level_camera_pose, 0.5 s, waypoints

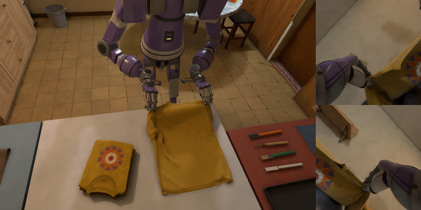R 17 765 576, 3 52 -86, 22 -84 -50, 0, tips 18 39 125, 23 51 126, 7 49 126, -12 47 122. L 297 766 628, 27 52 -81, 3 84 55, 0, tips 17 -40 125, 22 -53 126, 6 -48 126, -12 -47 122. Base. Camera 1695, 4 79 62, 100 -5 0
R504691394503552414522416450000t500500500i500500500m500500500r500500500 L574692407527552419503584555000t500500500i500500500m500500500r500500500 B500500500

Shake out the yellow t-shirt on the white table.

R504689396487544411521414454000t502535483i495479490m498489494 L574689409545544422502586550000t503465482i497522490m500511494
